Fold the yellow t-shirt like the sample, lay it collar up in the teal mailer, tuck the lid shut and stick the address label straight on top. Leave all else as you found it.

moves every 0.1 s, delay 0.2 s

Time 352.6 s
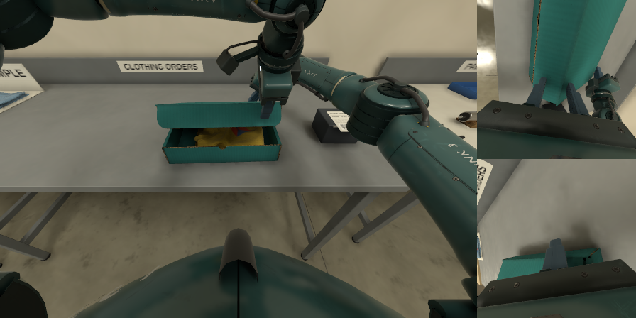C545 R513581411450573546584554503000e561539313 L514553344499589545498455589040e442500301 E500545

R500504495 L500503500503500500500
R500505495 L501503500503500500500
R500505495 L501504500503500500500
R500505495 L501504499503500500500
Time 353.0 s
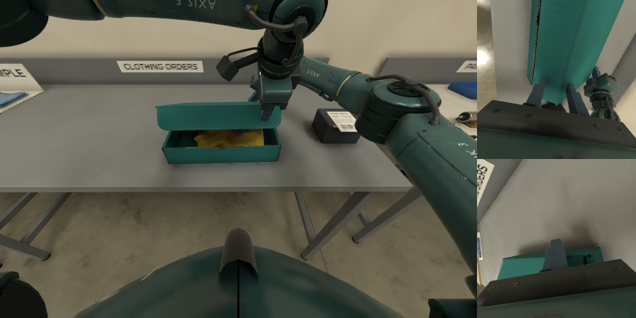C545 R514580409450573547584555503000e565538313 L514554343499587549498451587040e441499300 E500545

R500505494 L500504499503500500500
R500506494 L500505499503500500500
R500506495 L500506500
R499506495 L500507500501500500500
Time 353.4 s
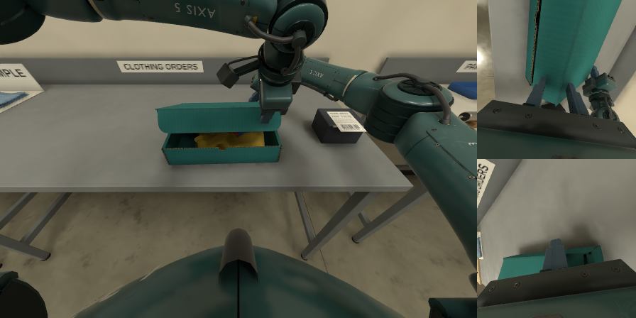C545 R514580408450573547584555504000e568537312 L515555342499585552498448585041e441499300 E500545

R499507495 L500507500
R499507495 L500506500500500500500
R499507495 L500505501499500500500
R499507495 L500504501
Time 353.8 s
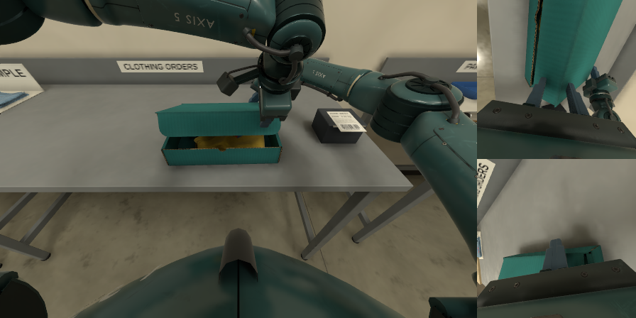C545 R514580407450573548584555504000e569537312 L515557341499585553498447585041e441499301 E500545

L500503502499500500500
R499507496
hold
hold
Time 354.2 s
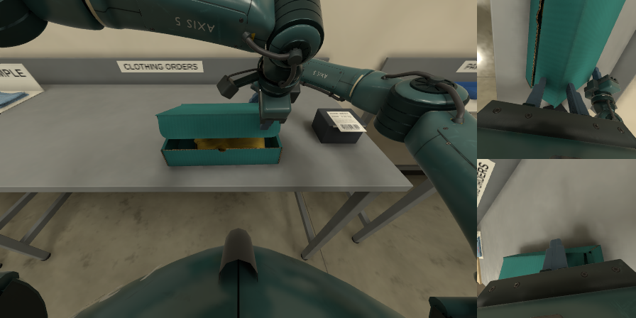C545 R514580406450573547584555504000e570537312 L515559341499586551498449586041e441500301 E500545

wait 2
L500501502501500500500
L500501502502500500500
L500502503
L500502503502500500500
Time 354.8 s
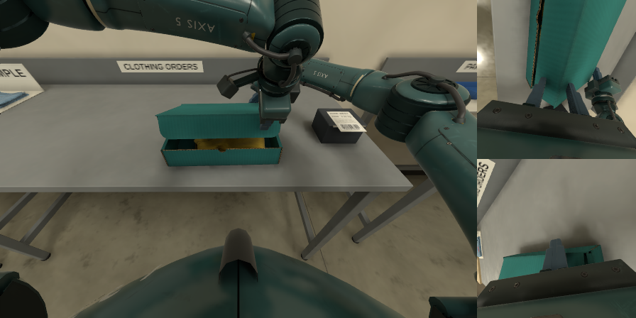C545 R514580406450573547584555504000e570537312 L515559341499586552498448586041e441500301 E500545

L500503503503500500500
L500504503503500500500
L500505503502500500500
L500505503502500500500
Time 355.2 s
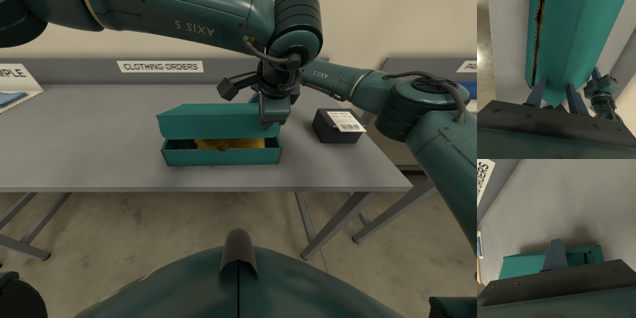C545 R514580406450573547584555504000e570537312 L514559341499584554498446584041e441499301 E500545

L499505504
L499506505
L499507505
L499506505
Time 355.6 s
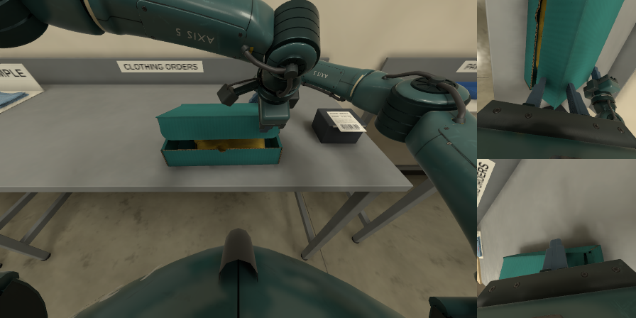C545 R514580406450573547584555504000e570537312 L515561341500583555499445583041e441500301 E500545

L499506506
L499505506500500500500
L499504505
L499503505
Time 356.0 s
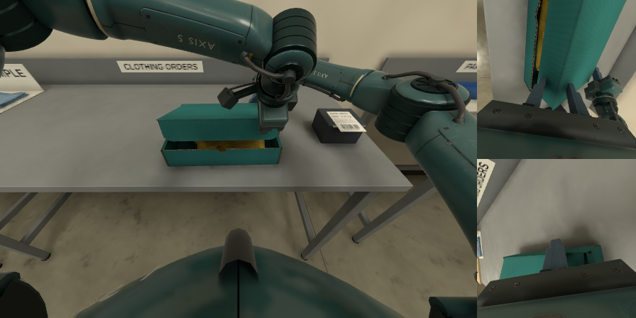C545 R514580406450573548584555504000e570537312 L514563342499583555498445583041e442501302 E500545

hold
hold
hold
hold
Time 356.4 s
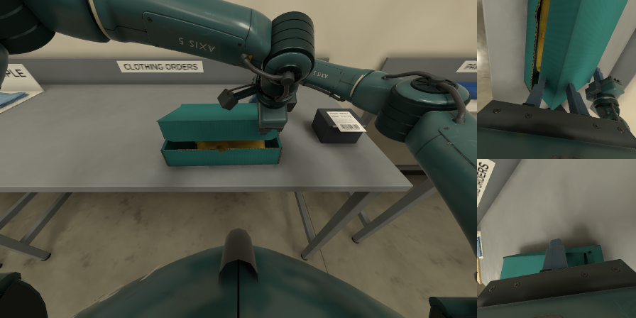C545 R514580406450573548584555504000e570537312 L514563342500584555499445584041e442501302 E500545

L499503504
L499504504
L499506503502500501500
L500506503503500501500
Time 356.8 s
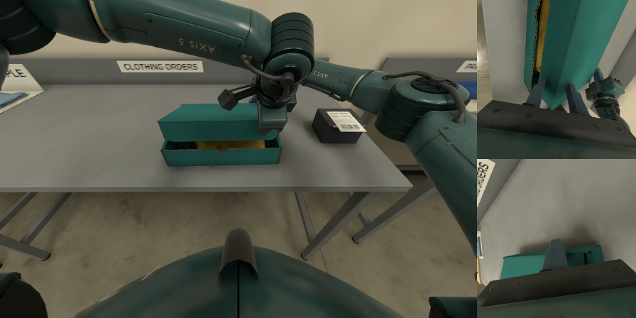C545 R514580406450573548584555504000e570537312 L514564342500584555499445584041e442501302 E500545

L499507503504500500500
L499507503504500500500
L499508503504499500500
L499509503504499500500
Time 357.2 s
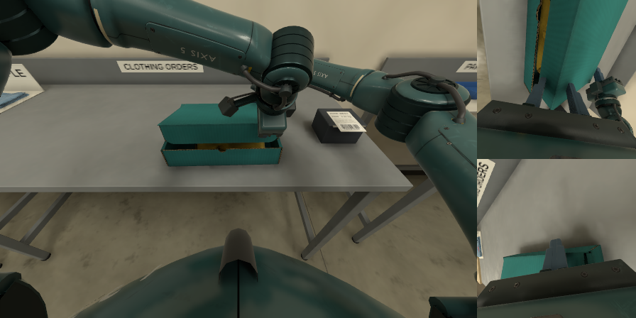C545 R514580406450573548584555504000e570537312 L515566342500582558499442582041e442501302 E500545

L500509503505500500500
L500508503505500501500
L500508502504500501500
L500507502504500500500
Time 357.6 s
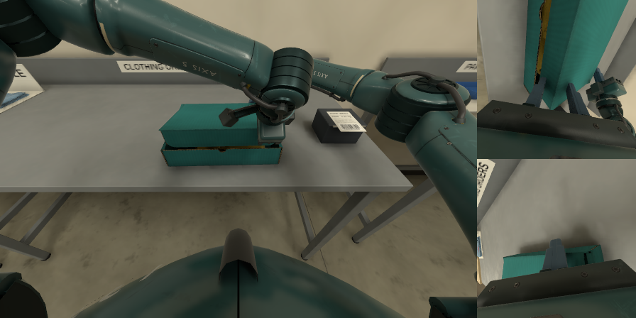C545 R514580406450573548584555504000e571537312 L515569341499578562499438578041e444502302 E500545

L499507502504500500500
L500507502
L500506503503499500500
L500504503
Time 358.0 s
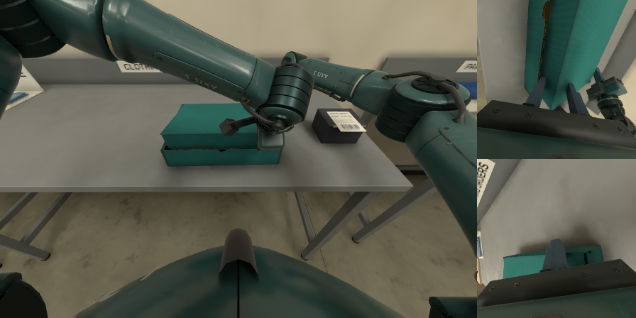C545 R514580406450573548584555504000e570537312 L515571341499576565499435576041e445502302 E500545

L500502503502500500500
hold
hold
hold
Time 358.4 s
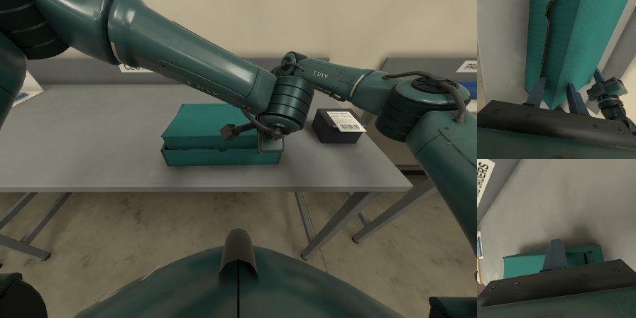C545 R514580406450573548584555503000e571537312 L515572341499575567499433575041e445502303 E500545

L500500503499500500500
L500500502497500500500
L499499502496500500500
L499499501495500500500
L499499501494500500500e497499500
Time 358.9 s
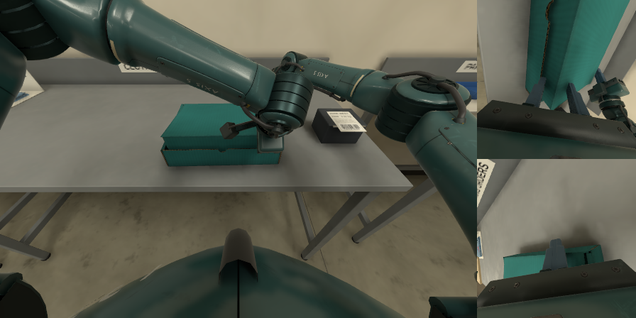C545 R514580406450573547584555503000e571537312 L514572340499577564499436577042e445503303 E500545

R499506498 L500499500493500500500
L500499500493500500500
L500500500493500500500
R499505499 L499501499492500500500
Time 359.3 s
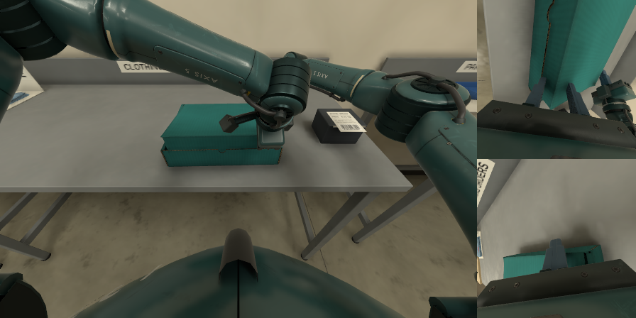C545 R514580406450573547584555503000e570537312 L514572340499583556499444583041e443503303 E500545

R499504499 L500502499490500500500
R499503500 L500502499489500500500
R499502502 L500502499489500499500
R499500503 L500503498488500499500
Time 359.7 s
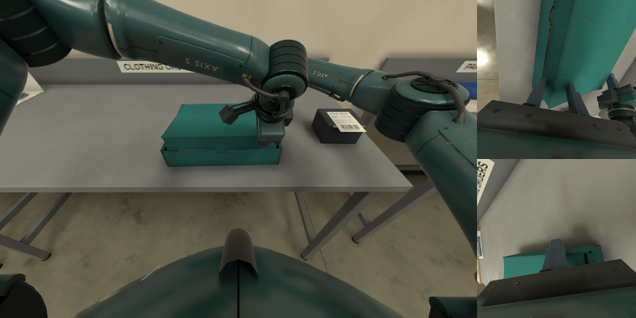C545 R514580406450573547584555503000e570537312 L514572339499589545499455589040e442505304 E500545

R500498503 L500503498488500500500
R501496503 L500503498488500500500
R501495503 L500503498488500500500
R501494503 L500505498488500500500
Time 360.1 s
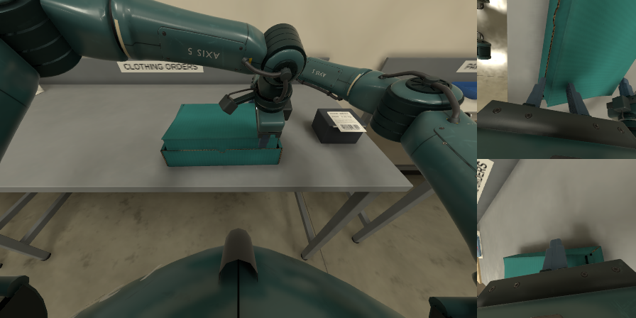C545 R514579407450573546584555503000e568537312 L514572339500595530498470595041e442509306 E500545

R501494502 L500505498489500500500
R503493501 L500506499489500499500
R504492500 L500506499490500499500
R506490499 L500506499491500500500
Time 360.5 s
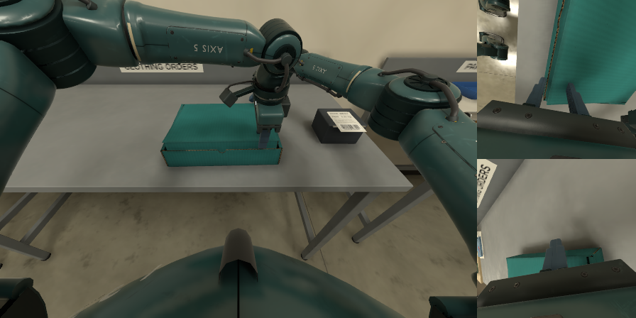C545 R514576407450573546584555503000e567536312 L514574338500599514498486599040e442513308 E500545

R507489498 L500506499492500500500
R505493498 L500505499495500500500
R502497499
hold
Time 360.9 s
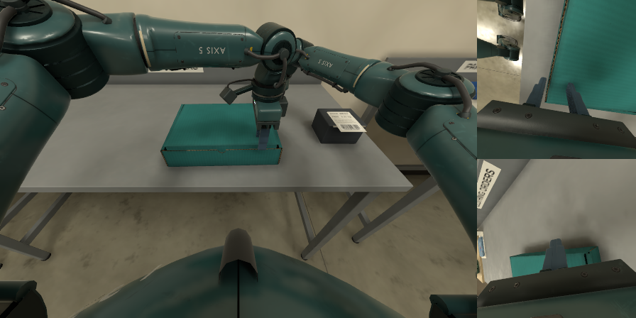C545 R517572407450573546584555503000e570534311 L514576338501600504498496600040e444516309 E500545

R500500500 L500500500
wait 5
R503497499501500500500 L500501500499500500500
R505493497502500500500 L500503500498500500500
R508490496503500500500 L500505500497500500500
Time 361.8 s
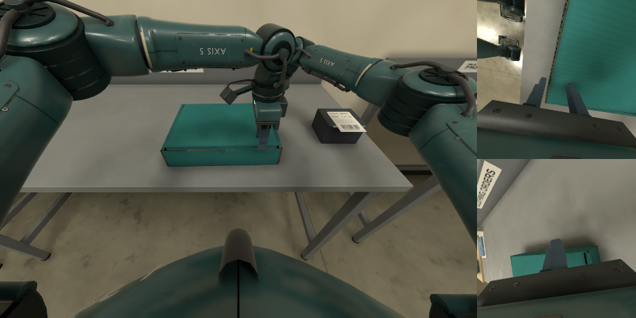C545 R517572406450573547584555504000e571533311 L514576338501600503498497600040e444516309 E500545

R510489495503500500500 L500507500497500500500
R511487495504500500500 L500507500496500500500
R511486495504500500500 L500507500496500500500
R509489496503500500500 L500506500497500500500
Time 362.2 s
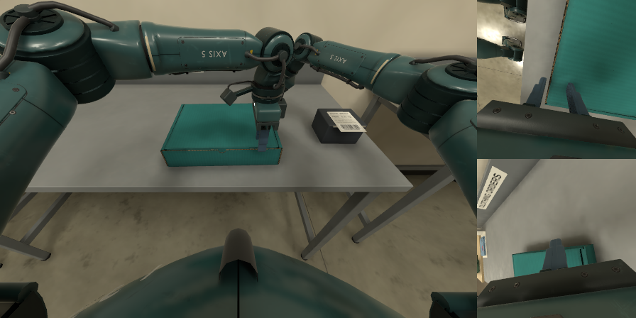C545 R521567404451571550584554506000e578530309 L514578338500600499498501600040e444518310 E500545

R507492497502500500500 L500505500498500500500
hold
R501499500
hold
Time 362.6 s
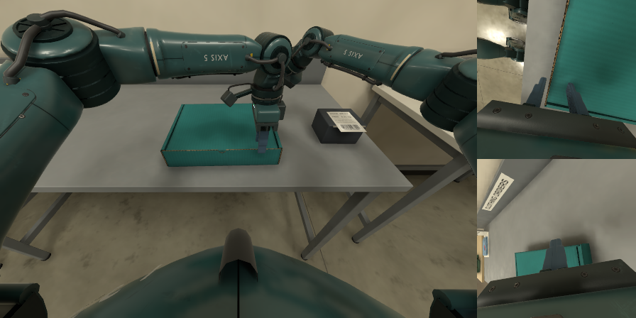C545 R524563403451569553584554508000e583529307 L514579338500600496498504600040e445520310 E500545

hold
L500494500499500500500
L499486500
L499481500500501499500
L498481500500502500500
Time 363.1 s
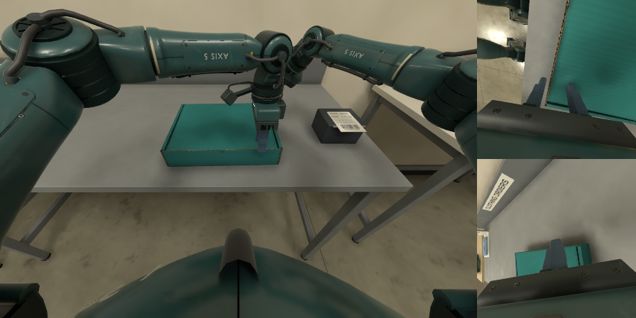C545 R524563403451569553584554508000e583529307 L514576338501600495498505600040e445519309 E500545

L497484501501505500500
L496486503502508500500
L494487504503511501500
L494488506503512501500
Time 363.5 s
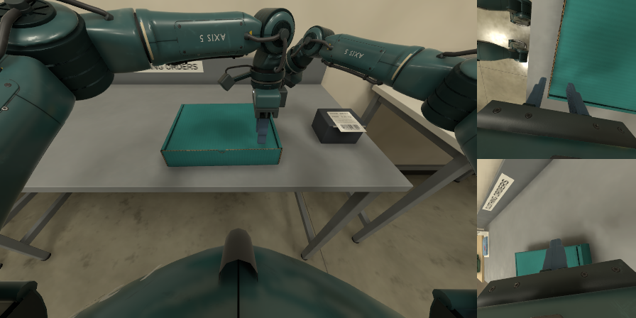C545 R524563403451569553584554508000e583529307 L513569338501600497505503600040e444516309 E500545

L493488508503513501500
L492488509503513500500
L491489511503514500500
L489490513503514501500
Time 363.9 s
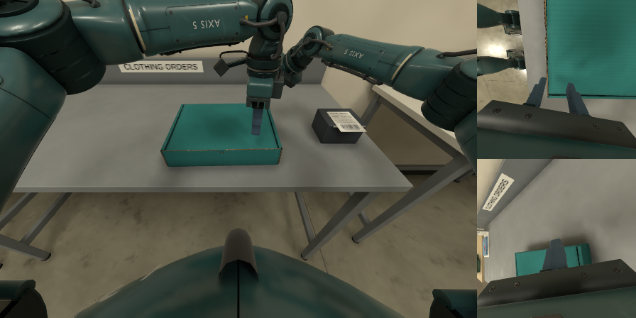C545 R524563403451569553584554508000e583529307 L510564341499600501523499597040e443514308 E500545

L488491514504515501500
L488492514504516501497
L488493515504516500500
L487494516504516501500
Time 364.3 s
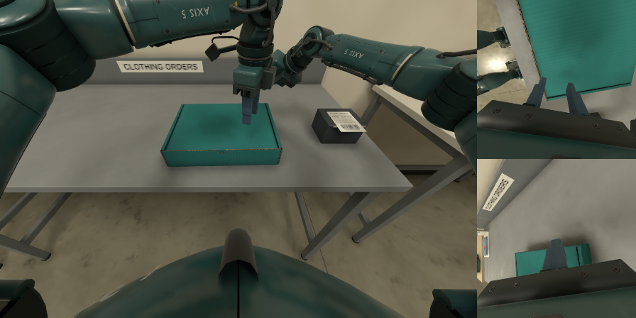C545 R524563403451569553584554508000e583529307 L505560347499600507544494590040e440513308 E500545

L487495515504516502500
L487495514503517502500
L487495514502517503500
L487496514502517503500
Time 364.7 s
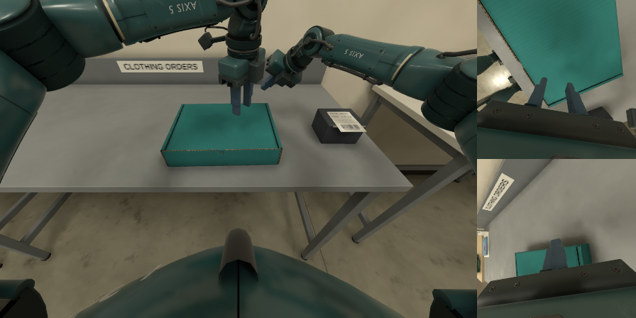C545 R524563403451569553584554508000e583529307 L500558353500599512564491576037e436513307 E500545

L488496514503517503500
L487496515503517503500
L487496514503516503500
L487497514503515503500
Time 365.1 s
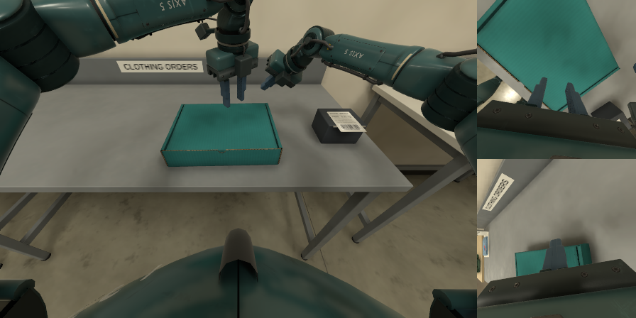C545 R524563403451569553584554508000e583529307 L495556359499599516581492558037e435513307 E500545

L487497514502515503500
L487497514502515503500
L488497514502514503500
L489498513502514503500
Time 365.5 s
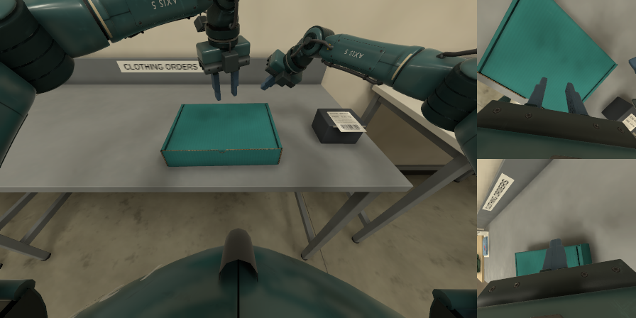C545 R524563403451569553584554508000e583529307 L489555365499598519592494538037e432514307 E500545

L489499513502513503500
L489499512503512502500
L490498511502511502500
L491498510502510502497
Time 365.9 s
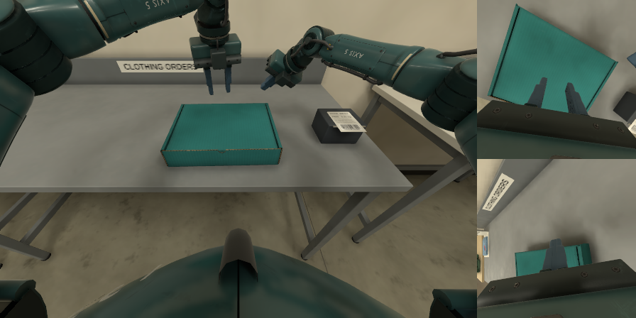C545 R524563403451569553584554508000e583529307 L484554371499597523598497520037e431515307 E500545

L492499510502509502500
L493500509501508501500
L493500508501507501500
L495500506501506501500
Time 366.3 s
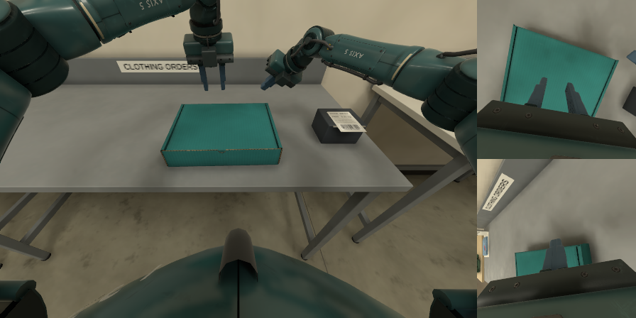C545 R524563403451569553584554508000e583529307 L481554375500597525600499506037e430515308 E500545

L497500503501504501500
L499500501
hold
hold
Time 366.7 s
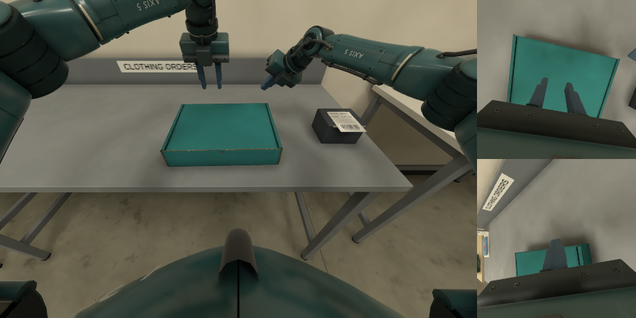C545 R524563403451569553584554508000e583529307 L479554376500597526600500500034e429516308 E500545

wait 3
R500498499501499502500
R500496497502498505500
R501493495503498508500e515501494
R501490493505498511500e520501492
R503486491506499514500e525501489
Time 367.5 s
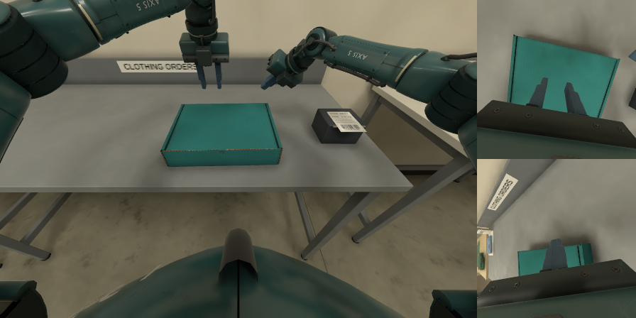C545 R524562402445564554580559511000e586529306 L479554376500597526600500500034e429515308 E500545

R506483489507499518500e530505485
R511479486508501520500e534505481
R516477484508504522500e536506477
R523474481508507523500e538506472
